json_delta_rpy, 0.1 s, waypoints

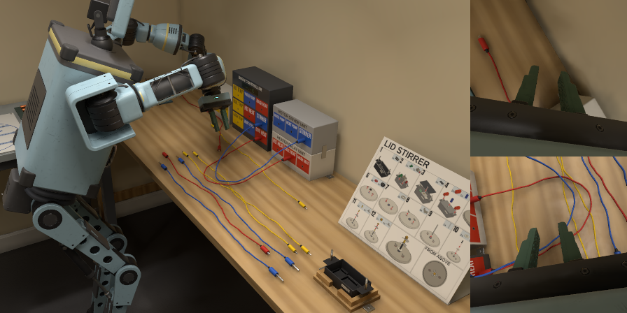R 491 -60 145, 3 -62 -79, -100 -6 0, 28. L 652 555 141, 35 50 -79, 83 -56 2, 29. Base. Camera -174 -1725 970, 35 81 -47, 92 -39 0

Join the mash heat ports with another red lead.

{"right": {"position": {"x": 0.0, "y": -0.4, "z": 0.1}, "rotation": {"roll": 0.1, "pitch": 0.1, "yaw": 0.6}}, "left": {"position": {"x": 0.0, "y": -1.2, "z": 0.3}, "rotation": {"roll": 0.1, "pitch": 0.0, "yaw": -0.6}}, "base": {"forward": 10.9, "left": 9.0, "turn_left": 4.6}}
